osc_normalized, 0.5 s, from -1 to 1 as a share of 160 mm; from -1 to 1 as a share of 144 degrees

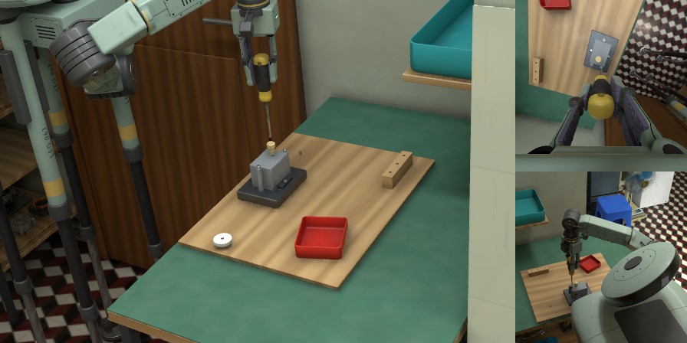R 610 40 268, 0 0 -100, -95 -30 0, 31. Base. Camera 1503 -1283 1008, -49 70 -52, 85 52 -11

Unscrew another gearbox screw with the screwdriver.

[-0.004, 0.005, -0.053, -0.001, 0.000, 0.129, 1.00, 0.000, 0.000, 0.000]
